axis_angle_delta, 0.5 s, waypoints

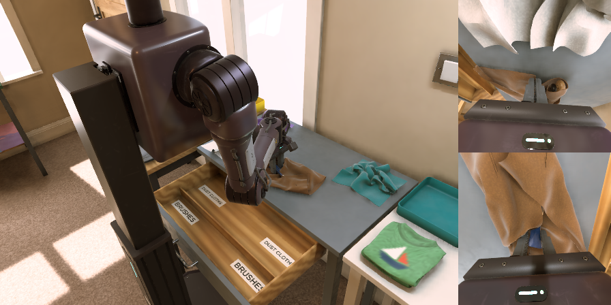R 428 11 819, 1 0 -100, -100 0 -1, 26. L 411 96 822, 2 -54 -84, 100 0 2, 2. Base. Camera -241 -683 1613, 45 67 -59, 78 -61 -10

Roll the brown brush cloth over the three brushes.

right position: 0.0 -0.1 0.1; rotation: -0.13 -0.74 0.66 0.1; gripper: 2.3
left position: 0.2 0.6 0.0; rotation: 0.90 -0.38 -0.21 0.3; gripper: 0.3
base: 0.1 -0.1 0.0
